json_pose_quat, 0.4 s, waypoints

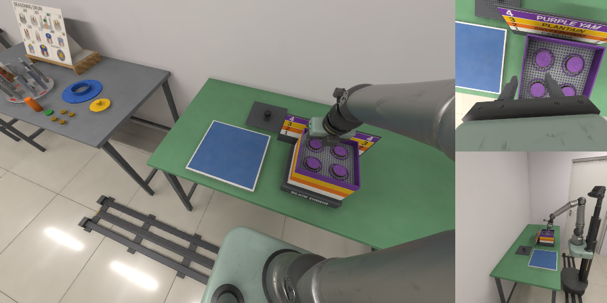R 433 33 223, 27 7 -96, 25 -97 0, 57. Base. Camera -1 175 687, 53 20 -83, 36 -93 0
{"arm": {"position": [0.433, 0.033, 0.223], "rotation": [0.018, -0.982, -0.123, -0.139], "gripper": 0.057}, "base": [0.000, 0.000, 0.000]}

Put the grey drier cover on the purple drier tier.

{"arm": {"position": [0.554, 0.115, 0.223], "rotation": [0.006, -0.995, -0.064, -0.071]}}
